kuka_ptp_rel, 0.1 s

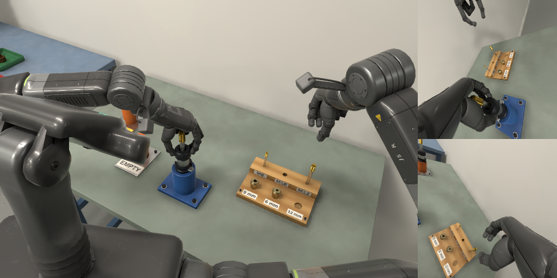R joints -25 102 75 107 -83 90 -155, 430 -386 273, 0 1 -100, 100 9 0, 32, tips 15 23 124, 24 70 125, 6 70 126, -10 40 66, -22 39 59. L joints 117 21 -85 106 94 -62 24, 430 -77 164, 0 0 -100, -43 90 0, 33, tips 15 -22 124, 24 -71 126, 6 -71 125, -10 -43 56, -22 -41 51. Torso joints 179. Camera -98 -203 710, 72 8 -69, 13 -99 2

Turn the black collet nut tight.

R: GRIP(31.9)
L: PTP_REL {A1 -2.64, A2 -1.60, A3 2.65, A4 -4.41, A5 5.58, A6 -3.78, A7 -14.14}
L: GRIP(18.8)
